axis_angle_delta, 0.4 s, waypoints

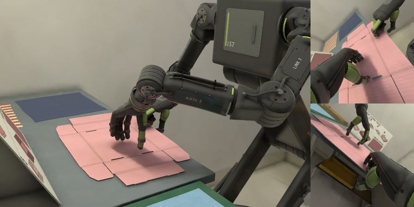R 392 -90 -12, 46 8 -88, 87 15 47, 28, tips 16 17 107, 16 76 107, 6 44 74, -10 40 66, -21 39 60. L 521 23 31, 0 0 -100, -5 100 0, 60, tips 15 -9 124, 21 -84 125, 4 -84 125, -12 -86 121, -27 -88 109. Base. Camera 981 828 438, -53 -79 -31, -84 54 3

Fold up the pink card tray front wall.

right position: 0.1 -0.1 -0.1; rotation: -0.32 0.92 -0.22 0.2; gripper: 2.7; thumb: 0.0 0.0 0.0; index: 0.0 -0.1 0.0; middle: 0.0 0.0 0.0; ring: -0.1 0.0 0.0; little: 0.0 0.1 0.0
left position: 0.1 -0.2 -0.2; gripper: 6.0; thumb: 0.0 0.0 0.0; index: 0.0 0.0 0.0; middle: 0.0 0.0 0.0; ring: 0.0 0.0 0.0; little: 0.0 0.0 0.0
base: 0.0 0.0 0.0
